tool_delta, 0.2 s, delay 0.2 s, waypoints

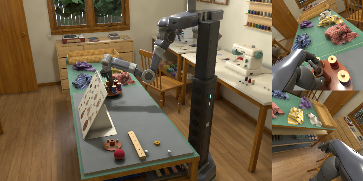R 341 523 2426, 0 100 0, -87 0 49, 96, tips 15 -12 123, 21 106 124, 4 106 125, -13 107 122, -28 104 102. L -205 699 1846, 18 97 14, 44 5 -90, 24, tips 15 -27 124, 23 -66 125, 6 -65 125, -10 -43 56, -22 -42 50. Base. Camera 841, -1 39 92, 100 2 0

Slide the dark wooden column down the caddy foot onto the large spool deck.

R500500500499499500500 L498501505499500500486t501485496i500507498m500508497r500500500l501501501 B500500499
